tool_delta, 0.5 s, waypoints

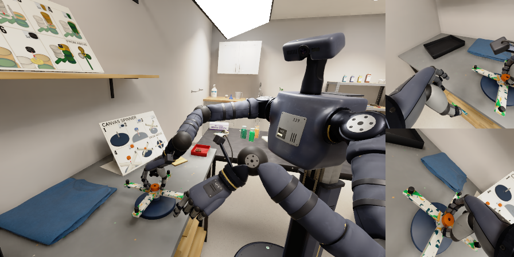R -140 423 619, -1 100 1, -98 -1 18, 39, tips 15 20 124, 23 74 125, 6 74 125, -10 40 66, -22 40 58. L 3 360 432, -30 87 40, 80 0 59, 55, tips 15 1 125, 15 -94 125, 6 -44 74, -10 -40 66, -22 -39 60. Camera 512, 1 28 96, 100 -2 0

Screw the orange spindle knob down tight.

R499499500500501392501t500500500i500500500m499500500r500500500l500500501 L500500500499499501501t500500500i500500500m500500500r500500500l500500500
